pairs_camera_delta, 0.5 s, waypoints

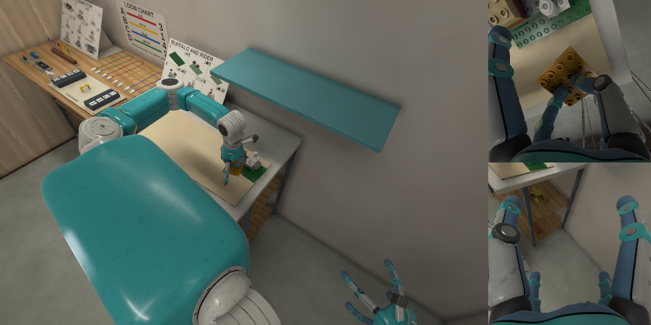R 292 290 564, -10 -35 93, 86 45 26, 126, tips 0 -73 123, 72 0 123, 0 72 123, -72 0 123. L -40 10 898, -1 59 81, 95 26 -17, 8, tips 0 10 123, 81 0 119, 0 -11 123, -82 0 119. Base. Camera 827, 7 -64 -76

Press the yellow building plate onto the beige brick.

R: position x=+0 y=+0 z=+0 | L: position x=+23 y=-105 z=-28 rotation rx=+2.9 ry=+12.8 rz=+4.7 grip=-8 thumb thumb_x=+0 thumb_y=-4 thumb_z=-2 index index_x=+0 index_y=+0 index_z=+0 middle middle_x=+0 middle_y=+6 middle_z=-3 ring ring_x=+0 ring_y=+0 ring_z=+0 | base forward=+0 left=+0 turn_left=+0.0
